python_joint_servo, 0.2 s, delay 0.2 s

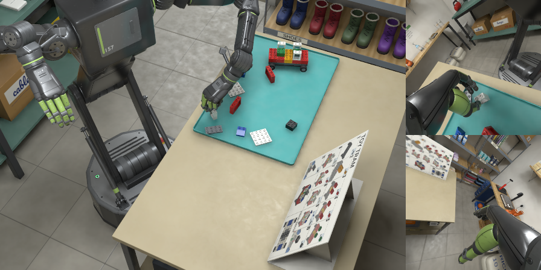R joints 6 114 31 117 -72 79 -142, 368 -326 1262, 0 0 -100, 100 0 0, 96, tips 15 -12 123, 21 106 124, 4 106 125, -13 107 122, -28 104 102. L joints 61 67 -80 112 107 -59 -65, 350 213 889, 0 0 -100, 14 99 0, 23, tips 15 -28 124, 24 -66 126, 6 -65 126, -10 -41 66, -21 -39 59. Torso joints 456. Base. Camera 1391 -532 2323, -52 34 -78, 58 81 -3
right.servo_j([0.107, 1.991, 0.544, 2.048, -1.264, 1.379, -2.473])
right.gripper.move(0.096)
right.move_thumb(0.015, -0.012, 0.123)
right.move_index(0.021, 0.106, 0.124)
right.move_middle(0.004, 0.106, 0.125)
right.move_ring(-0.013, 0.107, 0.122)
right.move_little(-0.028, 0.104, 0.102)
left.servo_j([1.064, 1.173, -1.399, 1.953, 1.869, -1.030, -1.142])
left.gripper.move(0.023)
left.move_thumb(0.015, -0.028, 0.124)
left.move_index(0.024, -0.066, 0.126)
left.move_middle(0.006, -0.065, 0.126)
left.move_ring(-0.010, -0.041, 0.066)
left.move_little(-0.021, -0.039, 0.059)
torso.move(0.456)
base.move(0.000, 0.000, 0.000)

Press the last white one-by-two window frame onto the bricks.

left.servo_j([1.024, 1.157, -1.412, 1.927, 1.846, -0.991, -1.161])
left.gripper.move(0.017)
left.move_thumb(0.015, -0.032, 0.125)
left.move_index(0.024, -0.060, 0.126)
left.move_middle(0.006, -0.060, 0.126)
